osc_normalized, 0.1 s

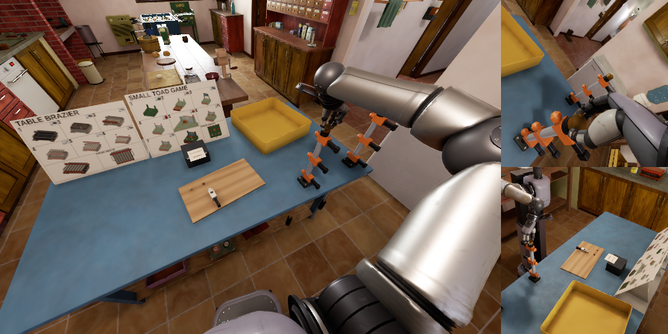R 523 -398 322, 0 1 -100, 29 -96 -1, 23, tips 13 21 105, 20 56 105, 5 57 105, -9 35 47. Base. Head -15 49. Camera 127 -22 659, 64 -17 -75, -26 -97 0

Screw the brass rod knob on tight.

[0.000, 0.000, 0.000, -0.003, -0.002, -0.120, 0.81, -0.004, -0.030, 0.012, 0.004, 0.020, 0.005, 0.001, 0.021, 0.006, 0.006, 0.000, -0.001, 0.000, 0.000, 0.000, 0.000, 0.000]
